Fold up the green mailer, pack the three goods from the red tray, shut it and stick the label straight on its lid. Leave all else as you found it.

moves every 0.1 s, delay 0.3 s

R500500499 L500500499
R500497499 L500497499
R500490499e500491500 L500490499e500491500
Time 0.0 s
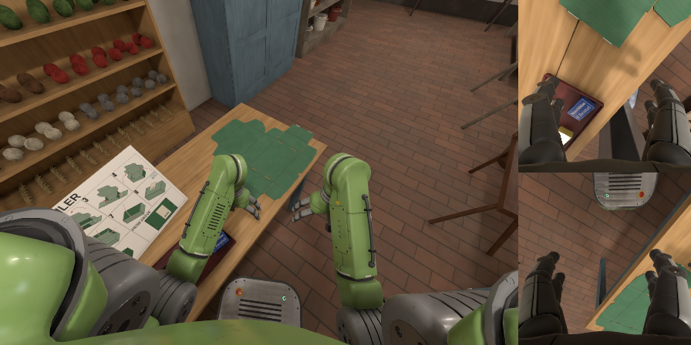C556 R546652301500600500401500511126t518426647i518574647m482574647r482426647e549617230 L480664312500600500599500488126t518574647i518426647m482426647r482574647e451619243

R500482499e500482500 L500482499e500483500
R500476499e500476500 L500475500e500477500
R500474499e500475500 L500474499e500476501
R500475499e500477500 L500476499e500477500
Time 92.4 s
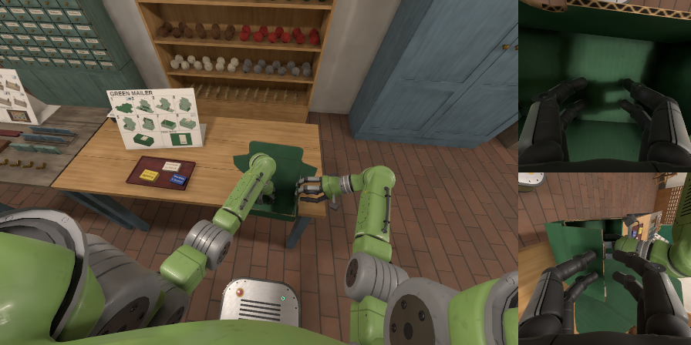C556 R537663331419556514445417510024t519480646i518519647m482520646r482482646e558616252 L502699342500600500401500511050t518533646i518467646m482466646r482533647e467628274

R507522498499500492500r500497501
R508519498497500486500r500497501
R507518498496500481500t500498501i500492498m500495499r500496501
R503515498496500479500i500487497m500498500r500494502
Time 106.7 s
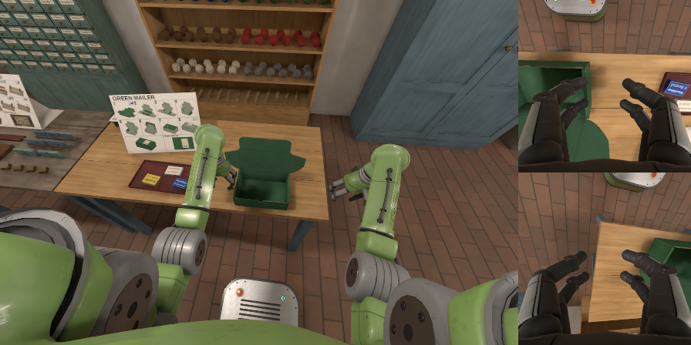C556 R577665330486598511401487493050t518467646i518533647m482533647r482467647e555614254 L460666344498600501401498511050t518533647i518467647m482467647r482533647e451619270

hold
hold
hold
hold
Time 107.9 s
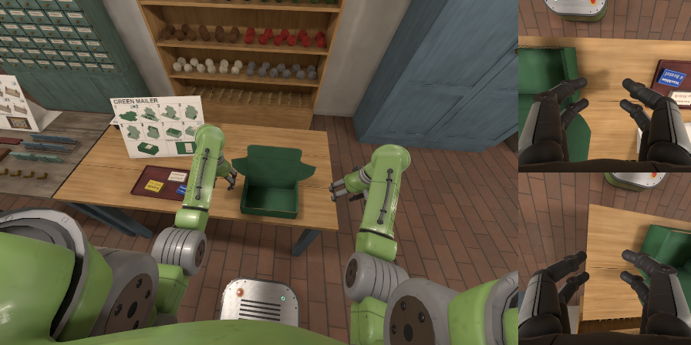C556 R578665328487599510401488493050t518467646i518533647m482533647r482467647e558615250 L461667342499600500401499511050t518533647i518467647m482467647r482533647e454618266

L435505511500504500500t500516500i500483500m500483500r500517500
L435505510501504500500i500488499
L436504509501504500500
L436504509501504501500
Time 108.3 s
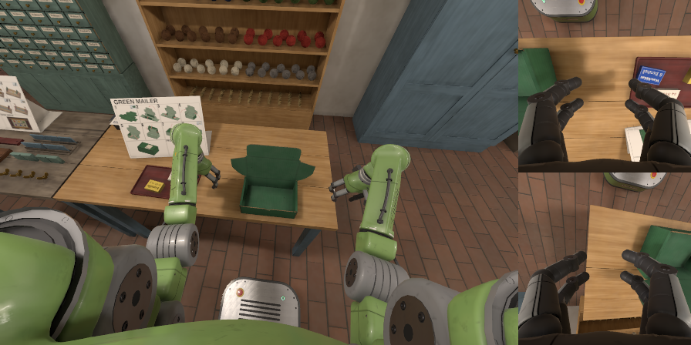C556 R578665328487599510401487493050t518467646i518533647m482533647r482467647e558615251 L440669346500600500401500516073t518545647i518456647m482456647r482544647e449619270

L437504510501504501500
L437505510500504501500
L438506510500503501500
L443510509501503501500
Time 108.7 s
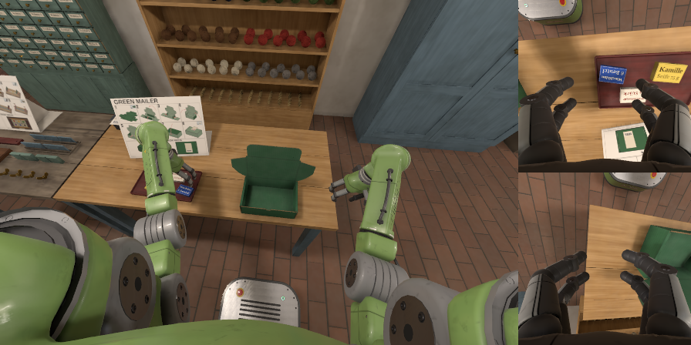C556 R578665328487599510401487493050t518467646i518533647m482533647r482467647e558615251 L416671350500600500402500521090t518553647i518447646m482447647r482553647e439620278

L450514507
L458519506501501501500
L466521505501501501500
L481514502
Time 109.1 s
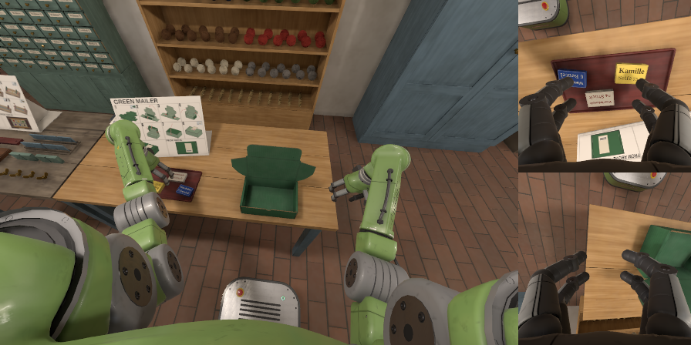C556 R578665328487599510401487493050t518467646i518533647m482533647r482467647e558615251 L390675355501600499403501526090t518553647i518447646m482447647r482553647e426617287

L494504500
R501500499
hold
L501499499
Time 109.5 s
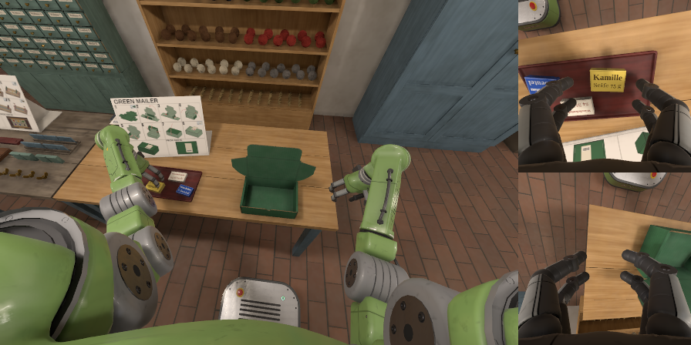C556 R578665328487599510401487493050t518467646i518533647m482533647r482467647e558615251 L376683357501600500404501527090t518553647i518447646m482447647r482553647e418614293

hold
L500506499
L500518500
L500526499
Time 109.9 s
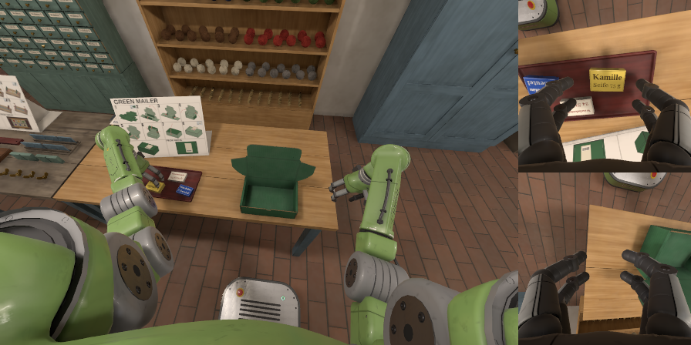C556 R578665328487599510401487493050t518467646i518533647m482533647r482467647e558615251 L375683357500600500404500527090t518553647i518447646m482447647r482553647e418614293

L501526499
L501522499t500494499i500506500m500504499r500496499
L501518499
L501513499t500495500i500506500m500504500r500496500
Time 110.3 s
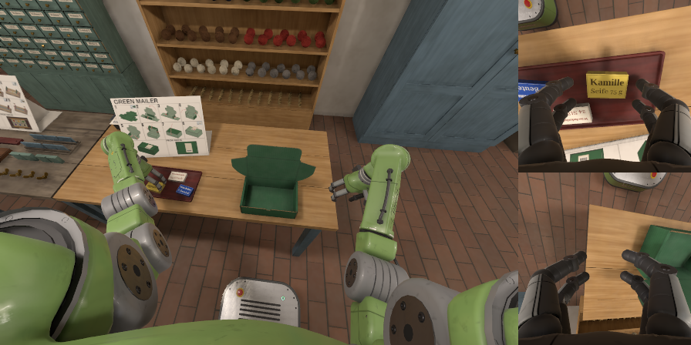C556 R578665328487599510401487493050t518467646i518533647m482533647r482467647e558615251 L375691357500600500404500527090t518553647i518447646m482447647r482553647e417615293

Lt500503500i500506500m500505500r500495500
Li500505500m500506500r500494500
Li500505500
Li500505500m500505500r500495500
